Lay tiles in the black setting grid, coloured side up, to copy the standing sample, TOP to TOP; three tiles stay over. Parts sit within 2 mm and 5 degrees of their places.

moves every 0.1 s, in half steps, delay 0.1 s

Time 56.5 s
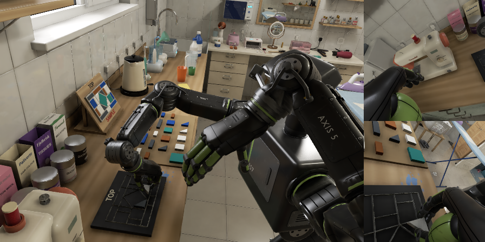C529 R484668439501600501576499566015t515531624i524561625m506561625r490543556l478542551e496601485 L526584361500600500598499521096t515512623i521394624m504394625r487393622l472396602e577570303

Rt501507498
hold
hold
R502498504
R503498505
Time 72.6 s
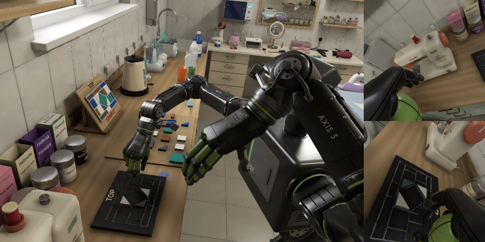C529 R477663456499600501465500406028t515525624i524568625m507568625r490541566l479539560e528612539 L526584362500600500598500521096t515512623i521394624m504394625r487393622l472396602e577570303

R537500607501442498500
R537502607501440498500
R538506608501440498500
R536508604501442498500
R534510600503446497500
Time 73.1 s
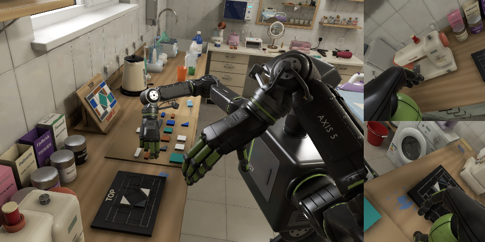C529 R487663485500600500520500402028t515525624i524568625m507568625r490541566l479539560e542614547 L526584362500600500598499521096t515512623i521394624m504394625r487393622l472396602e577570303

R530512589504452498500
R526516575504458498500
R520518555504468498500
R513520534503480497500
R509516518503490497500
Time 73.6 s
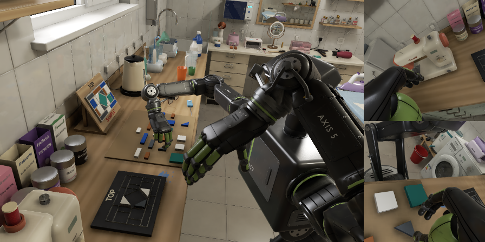C529 R495667507500600500558500419028t515525624i524568625m507568625r490541566l479539560e547614549 L526584362500600500598500521096t515512623i521394624m504394625r487393622l472396602e577570303

R503506505
hold
hold
hold
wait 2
R501498496
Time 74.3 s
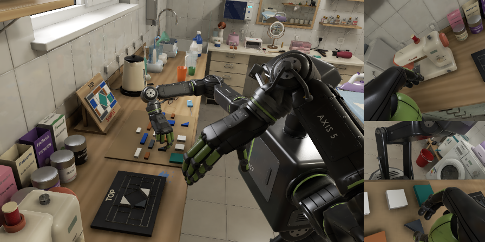C529 R496669510502600501562500421028t515525624i524568625m507568625r490541566l479539560e546615549 L526584362500600500598500521096t515512623i521394624m504394625r487393622l472396602e577570303

hold
hold
hold
R501516498
R501532498499500502500
R501524498
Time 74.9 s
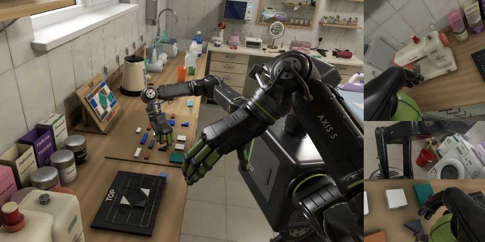C529 R496671510502600501562500421028t515525624i524568625m507568625r490541566l479539560e546615549 L526584362500600500598500521096t515512623i521394624m504394625r487393622l472396602e577570303

hold
hold
hold
Rt500504500i500495500m500496500
hold
Rt500504500i500495500m500496500
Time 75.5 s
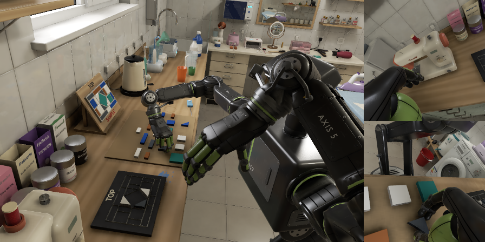C529 R496674509501600501562500421024t515527624i524566625m507566625r490541566l479539560e546615549 L526584362500600500598500521096t515512623i521394624m504394625r487393622l472396602e577570303

Rt500504500i500495500m500496500
Ri500495500m500496500
Rt500499500i499500500m500495500
Rt500502499i499498499m500499499
Rt501507498i499497499m500499499r500500498l500500499
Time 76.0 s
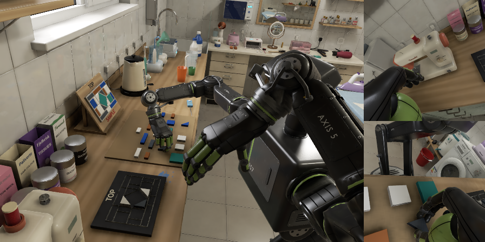C529 R496674509501600501562500421018t515529625i524562626m507561626r490541566l479539560e546615549 L526584362500600500598500521096t515512623i521394624m504394625r487393622l472396602e577570303

Rt501510498i500496499r500500497l500500497
Rm500498499
Ri499495499m499497499r500500497l501500497
Rr500500497
Rl501501498
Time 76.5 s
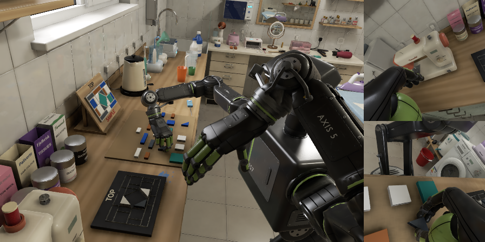C529 R496674510501600501562500421016t515531624i524561626m506562625r490540562l479540556e546615549 L526584362500600500598500521096t515512623i521394624m504394625r487393622l472396602e577570303

Ri499495498m500497499r500500497l500501498
Rl500500498
R499492494502504501500t500508498r500501497l500500498
R498482490500510500500m500497499l500501498
R495474483500522500500t501509498r500501498l500501498
R491472472500536500500i499495499r500501498
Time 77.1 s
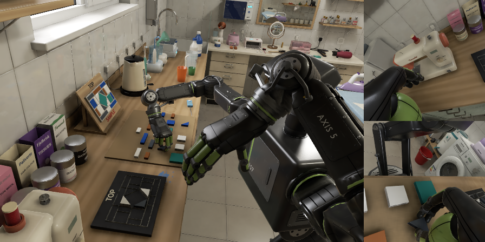C529 R495673509501600501559500419015t515531624i524561625m506562625r490541558l478541552e546615549 L526584362500600500598499521096t515512623i521394624m504394625r487393622l472396602e577570303

R487472459500550500500m500496499l500501499
R484476451497564500500t501509497i499494498r500501499
R481480444497572500500i499493498m500496498
R481482441497576500500t501510497
R480484440497578500500i499494498r499501500
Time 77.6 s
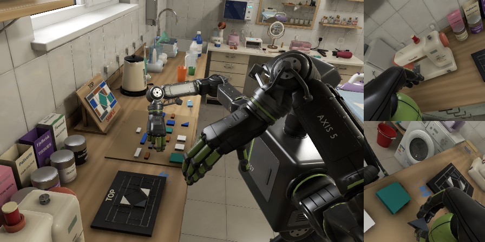C529 R491667497501600500512500401015t515531624i524561625m506561625r490542556l478542551e552614551 L526584362500600500598499521096t515512623i521394624m504394625r487393622l472396602e577570303

R480486440497578500500
R481488441499574502500
R483492445499570502500
R485494446500566500500
R485496449500564500500
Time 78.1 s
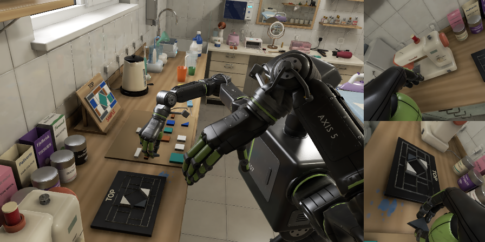C529 R485664482500600500444500417015t515531624i524561625m506561625r489543556l478542551e554613551 L526584362500600500598500521096t515512623i521394624m504394625r487393622l472396602e577570303

R483496448500566500500e449496484 Le501500498
R482496446498568499500
R480494445499572502500
R481500444500574500500
R478500441500578500500
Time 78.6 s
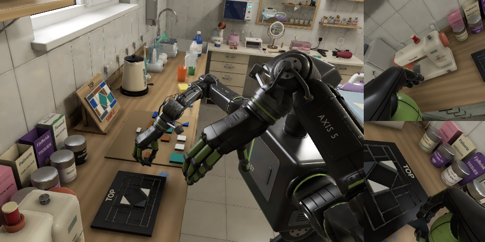C529 R479663468500600500406500467015t515531624i524561625m506561625r489543556l478542551e537613545 L526584362500600500598500521096t515512623i521394624m504394625r487393622l472396602e577570303

R477502440501580498500
R477504440501580498500
R478506441501578498500e404506378
R481508444501574498500e421494379
R484510451501566498500e443478389 Le501500498
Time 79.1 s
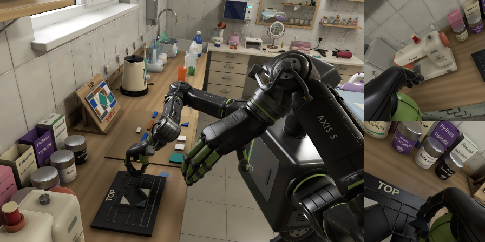C529 R472664452499600500408499539015t515531624i524561625m506561625r489543556l478542551e507614518 L526584361500600500598499521096t515512623i521394624m504394625r487393622l472396602e577570303

R487512459501556498500e462468407
R491514470501544498500e476474429
R494514479500530500500e486480450
R496510489500516500500e493486471
Re497494487
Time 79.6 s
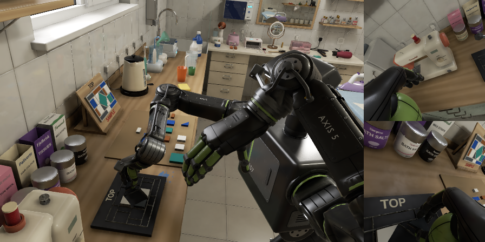C529 R469668441499600502437498577015t515531624i524561625m506561625r489543556l478542551e497607495 L526584361500600500598500521096t515512623i521394624m504394625r487393622l472396602e577570303

R502500501500502500500
hold
hold
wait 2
R502498504
hold
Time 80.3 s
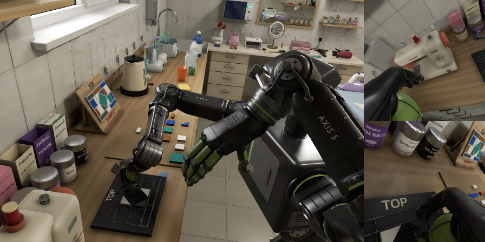C529 R468669440499600502439498579015t515531624i524561625m506561625r489543556l478542551e497607493 L526584361500600500598499521096t515512623i521394624m504394625r487393622l472396602e577570303

hold
hold
R502506501498502499500
R502514501e500496497
R500514503e499490494
R502508501e499490494
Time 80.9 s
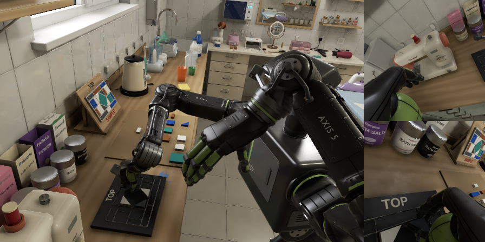C529 R468671441500600501440499580015t515531624i524561625m506561625r489543556l478542551e497607493 L526584361500600500598499521096t515512623i521394624m504394625r487393622l472396602e577570303

R502502501
hold
hold
Rt501508498i499495499m500497499
Rt500503500i500498500m500499500
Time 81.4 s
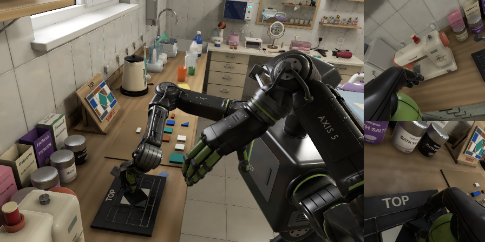C529 R468672441500600502440499580015t515531624i524561625m506561625r489543556l478542551e497605493 L526584361500600500598499521096t515512623i521394624m504394625r487393622l472396602e577570303

Rt500499500i500501500m500501500
Rt500497500i500503500m500503500
Rt500496500i500504500m500504500
Rt500497500
Rt500499500i500503500m500502500r500499502l500499502
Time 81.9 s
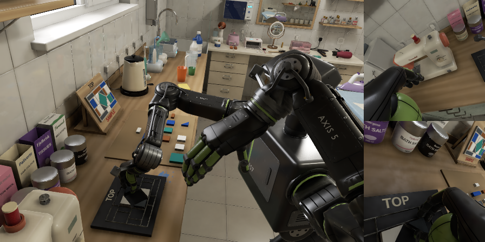C529 R468672441500600502440499580022t514528624i524564626m506565625r489543556l478542551e497605493 L526584361500600500598499521096t515512623i521394624m504394625r487393622l472396602e577570303

Rm500501500r501497504
Rt501500500m500501500r500498507l501498505
Rl501499503
Rm500501500r500500504l501498504
Rt500499500l501498503
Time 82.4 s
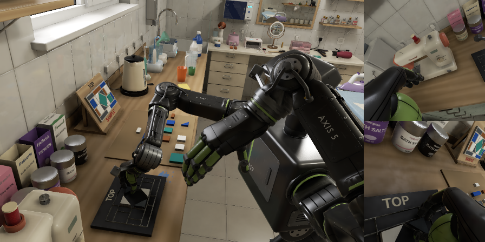C529 R468672441500600502440499580025t515527624i524567626m506567625r490541563l478540556e497605493 L526584361500600500598499521096t515512623i521394624m504394625r487393622l472396602e577570303

Rr500500502l501499503
Rr500500502
hold
R502496501t500494500i499506499m500506500
R502484501t500482500i499518499m500518500e503478497
R503472503500498500500t500481500i500519500m500519500e506460499
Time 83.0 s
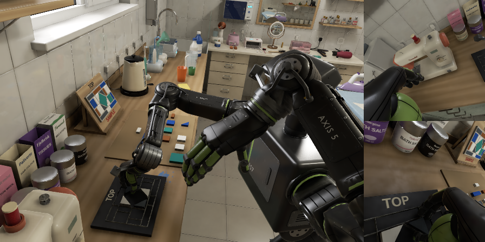C529 R468671441500600502440499580033t515523624i524570625m506571625r490540566l479539559e497605493 L526584361500600500598499521096t515512623i521394624m504394625r487393622l472396602e577570303

R512466517500482500500t500487500e513464526
R520470532499462502500i500505500e522474562
R527478546499446502500m500501500e533484586
R534484553498436499500e548492609
R540488558498430499500e565510623
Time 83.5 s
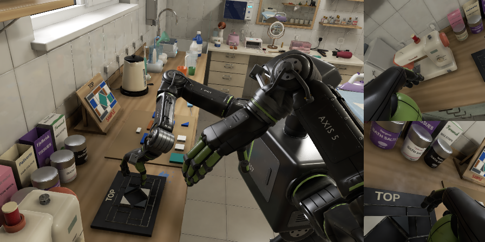C529 R473664448499600501417499556066t515507624i524587625m506587625r490540566l479539559e502597504 L526584361500600500598499521096t515512623i521394624m504394625r487393622l472396602e577570303

R542490560499426502500e585522631
R543492558499424502500l500500501e604526629
R546494558499424502500
R544496557499426502500
R543496555500428500500
